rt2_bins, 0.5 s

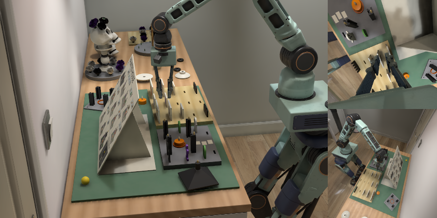R 520 -90 149, 0 0 -100, 100 -8 0, 22. Base. Camera 637 1653 918, -6 -90 -43, -100 8 -4

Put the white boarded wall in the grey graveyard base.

0 148 108 109 127 128 150 215 128 128 128
